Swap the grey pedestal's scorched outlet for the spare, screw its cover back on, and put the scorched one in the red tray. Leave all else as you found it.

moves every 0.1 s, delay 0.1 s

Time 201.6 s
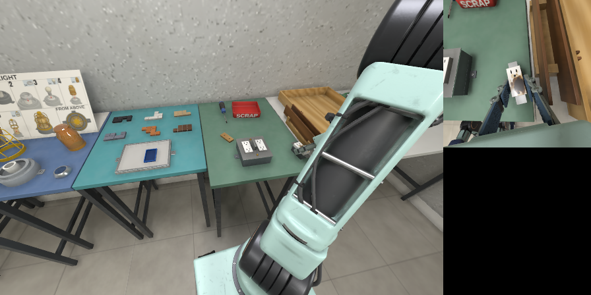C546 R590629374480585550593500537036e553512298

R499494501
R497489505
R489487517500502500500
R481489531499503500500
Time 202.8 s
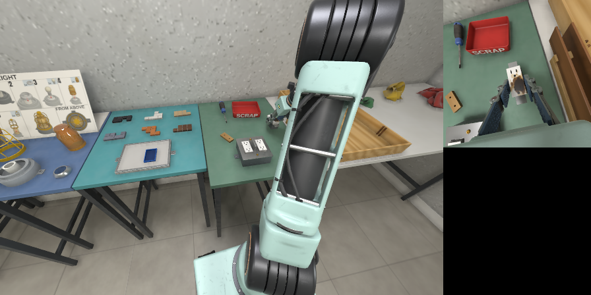C546 R563618417490585551598500520036e538515311

R467494553501507500500
R468494552501507500500
R468495552501507500500
R469497551502506500500
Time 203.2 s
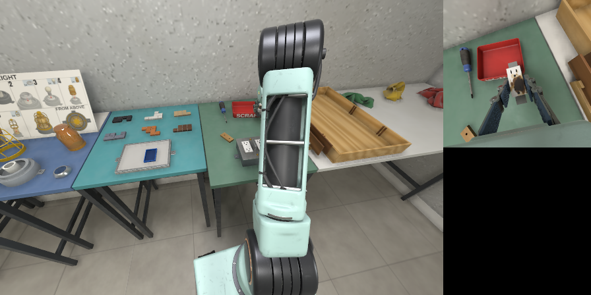C546 R549616440495586551600500510036e528523324

R472500546502505500500
R476502538502504500500
R484504526
R491505515501501500500
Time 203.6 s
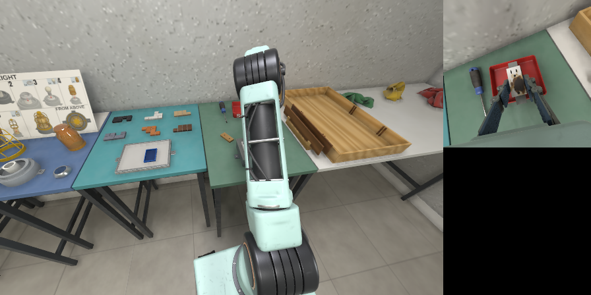C546 R537616458499585553600500503036e520536336

R498503506
hold
hold
R500500500
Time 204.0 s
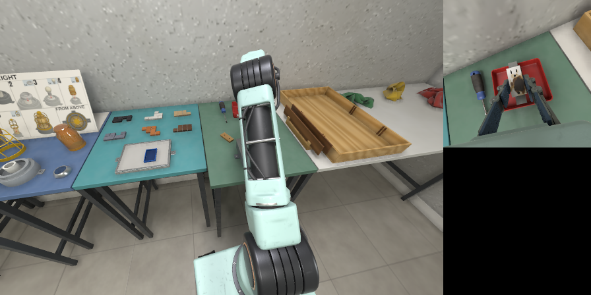C546 R536617460499585553600500502036e519540339

hold
hold
hold
hold
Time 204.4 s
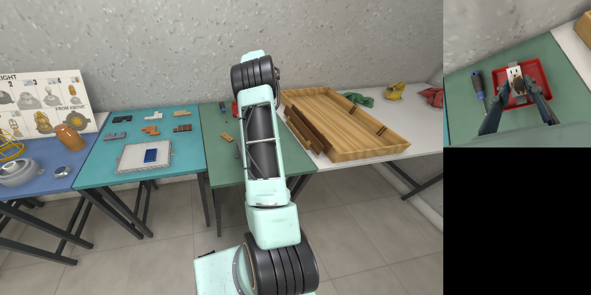C546 R535617461499585553600500502036e519540339

hold
hold
hold
hold
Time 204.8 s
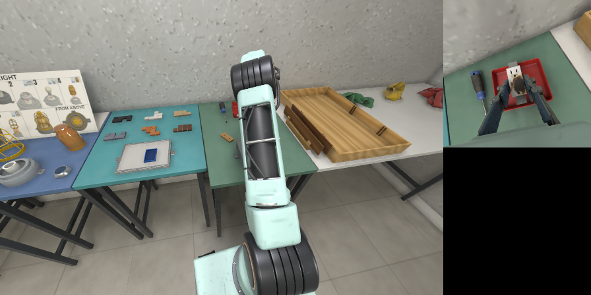C546 R536617460499585553600500502036e519540339

hold
hold
hold
hold
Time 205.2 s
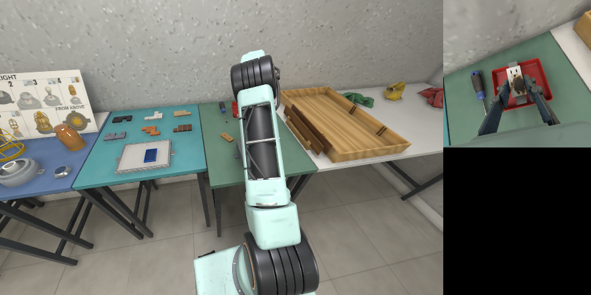C546 R536617460499585553600500502036e519540339

hold
hold
hold
R500501499
R500506499
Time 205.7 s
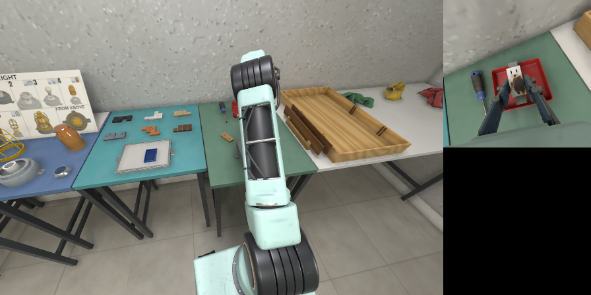C546 R536617460499585553600500502036e519540339

R500512500
R501518500
R501520500
R501519499
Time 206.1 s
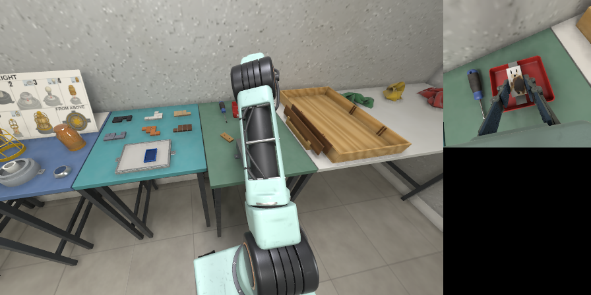C546 R536622460499585553600500502036e519541340

R500514500
R500508500
R500503500
hold
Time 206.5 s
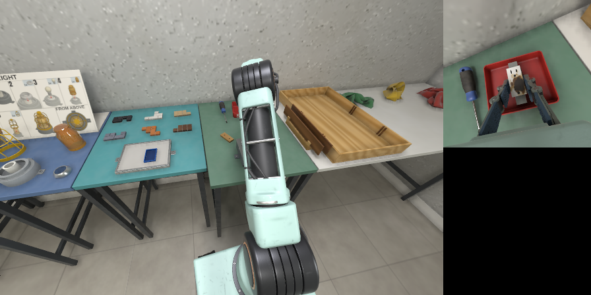C546 R536628460499585553600500502036e519542341

hold
R500502499500499500520
hold
hold
hold
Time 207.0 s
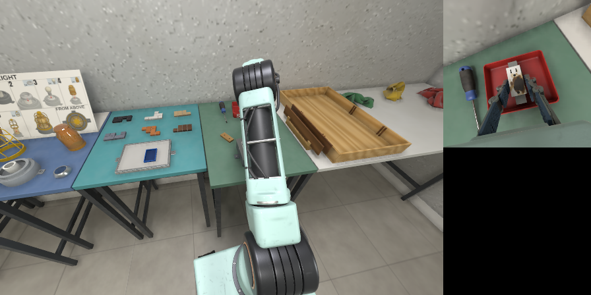C546 R536629460498585553600500503044e520542341

hold
hold
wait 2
R500493500
R500484500499500500534
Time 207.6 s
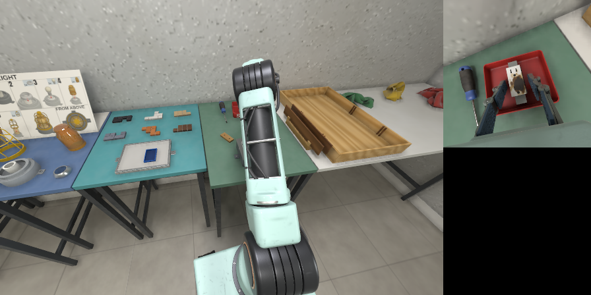C546 R536628460499585553600500503056e520542341

R500470496498500500500e495492494
R500461489496500500500
R499458471491500500500
R501463454485501500500
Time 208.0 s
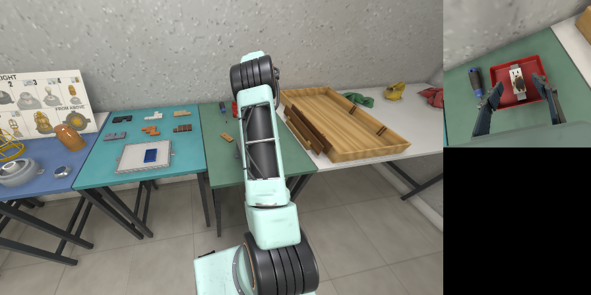C546 R536617458498586551600500503082e519539339

R501470448484500500500
R502478453486500500500
R501486465490500500500
R500492478494500500500
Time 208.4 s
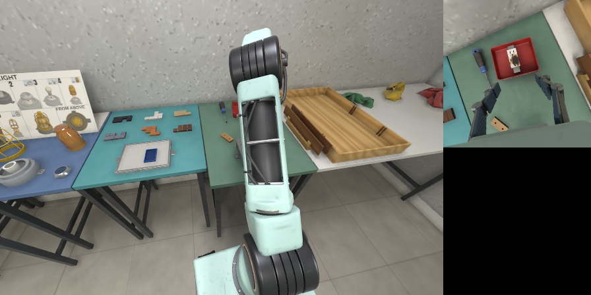C546 R536604438499594533600500503090e518529330

R500497489
hold
hold
hold
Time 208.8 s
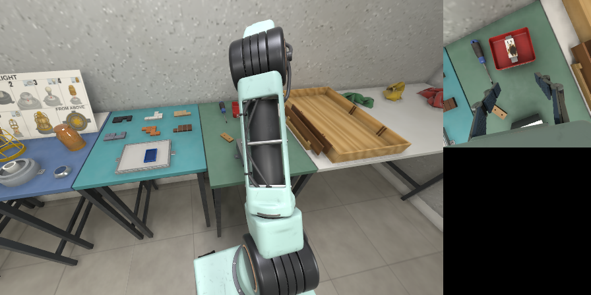C546 R536601432499596528600500503090e517526327

hold
hold
hold
hold
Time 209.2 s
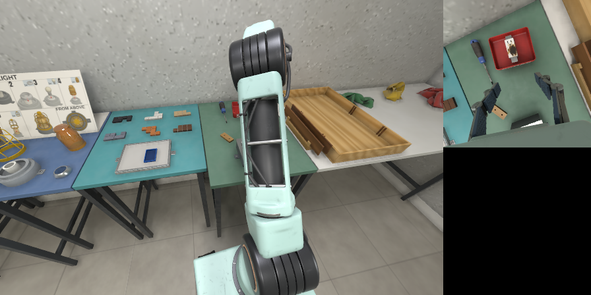C546 R536601432499596528600500503090e517527328

hold
hold
hold
hold
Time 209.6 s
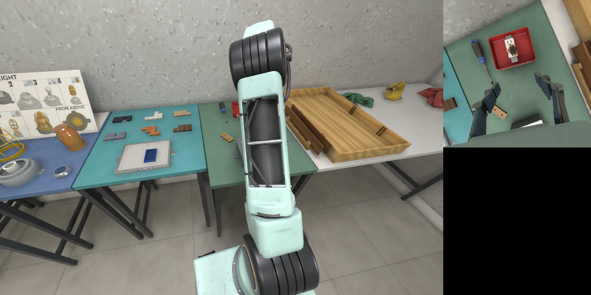C546 R536601432499596528600500503090e517527328

done
